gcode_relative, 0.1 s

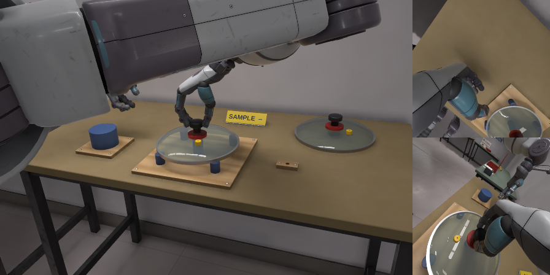R 740 -188 122, 0 0 -100, 5 100 0, 34, tips 22 30 153, 34 85 154, 9 85 154. L 811 69 152, -22 -79 -57, -15 -55 82, 43, tips 21 -27 153, 30 -89 155, 6 -90 154. Camera -171 -568 525, 85 33 -42, 34 -94 -5

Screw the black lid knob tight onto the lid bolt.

T1 G91 G1 X0.0 Y0.3 Z0.0 A-0.1 B0.1 C-6.6 S19.5
T2 G91 G1 X-0.1 Y0.3 Z0.0 A0.0 B0.0 C0.0 S42.5
